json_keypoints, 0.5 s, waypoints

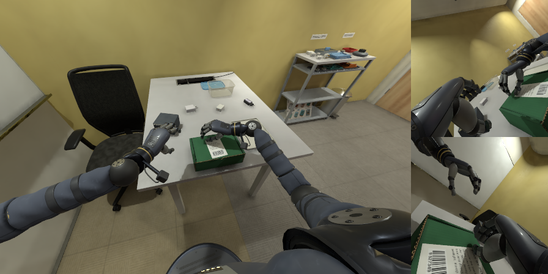R 576 -171 825, 31 53 -79, 40 67 62, 13, tips 15 33 124, 21 62 125, 4 62 126, -13 63 121, -28 65 110. L 529 -24 903, 52 -45 -73, -55 48 -68, 64, tips 15 -7 124, 21 -86 125, 4 -86 125, -12 -87 122, -28 -89 109. Camera 127 -25 1303, 67 -22 -71, -31 -95 0
{"right": {"points": [537.9, -234.5, 919.4, 568.8, -181.9, 814.7, 582.3, -159.3, 835.4], "thumb": [15.4, 33.5, 124.1], "index": [21.4, 61.9, 125.4], "middle": [4.2, 62.1, 125.5], "ring": [-12.5, 62.9, 121.3], "little": [-27.6, 64.7, 109.6]}, "left": {"points": [467.0, 29.9, 990.6, 505.9, -3.7, 874.3, 552.4, -43.7, 931.7], "thumb": [14.9, -7.2, 124.0], "index": [21.4, -86.4, 125.2], "middle": [4.0, -85.9, 125.3], "ring": [-12.2, -86.8, 121.9], "little": [-27.6, -88.9, 109.3]}}

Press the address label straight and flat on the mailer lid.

{"right": {"points": [536.5, -282.0, 930.2, 566.9, -230.2, 824.7, 581.5, -205.8, 847.0], "thumb": [15.2, 31.2, 124.7], "index": [21.4, 62.0, 126.0], "middle": [4.1, 62.3, 125.5], "ring": [-12.5, 63.2, 122.1]}, "left": {"points": [467.4, 29.9, 990.5, 506.2, -3.6, 874.1, 552.7, -43.6, 931.5], "thumb": [15.0, -7.3, 124.1], "index": [21.3, -86.6, 125.2], "middle": [4.0, -86.1, 125.3], "ring": [-12.2, -87.0, 121.9], "little": [-27.5, -88.9, 109.4]}}
